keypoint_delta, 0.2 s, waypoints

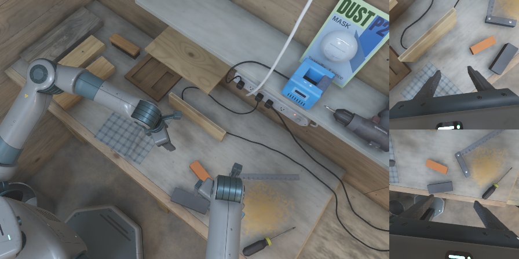R 119 962 132, 0 100 0, 79 0 -61, 128. L -44 1043 399, 23 97 9, 33 1 -94, 85. Base. Camera 1193, 5 92 38, 100 -6 0

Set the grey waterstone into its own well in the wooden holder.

R500500500500500500500500500 L515519438502492484547493494 B500500500
